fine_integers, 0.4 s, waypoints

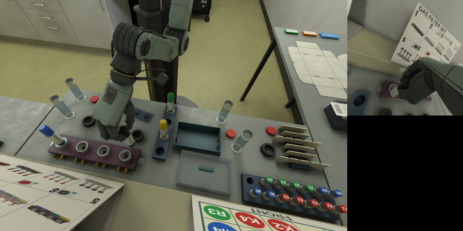R 293 -565 181, 0 1 -100, 15 -99 -1, 19, tips 19 37 148, 31 75 150, 8 75 149, -13 51 67. Base. Camera 572 -648 622, -38 43 -82, 73 68 2
29263,-56512,18087,-31238,-2284,37,1887,1940,3713,14837,3090,7539,14995,755,7481,14949,-1338,5118,6724,0,0,0

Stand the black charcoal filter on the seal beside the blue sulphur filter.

17169,-67073,18423,-31264,-2981,38,388,2129,5455,14329,2938,6623,14689,731,6704,14633,-1335,5133,6688,18,0,4
